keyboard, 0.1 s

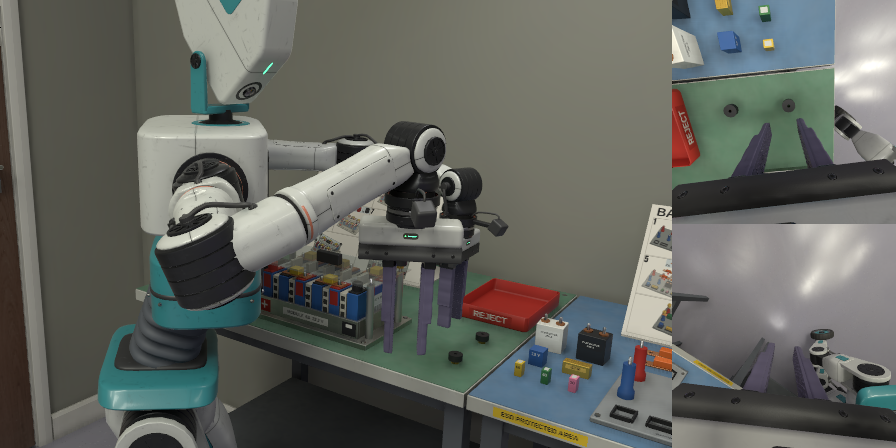R 101 372 862, 0 100 0, -100 0 9, 32. L 233 492 1271, -1 100 1, -54 0 -84, 44. Base. Camera 1399, 1 24 97, 100 -3 0

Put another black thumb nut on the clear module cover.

L> d3 f6 s5
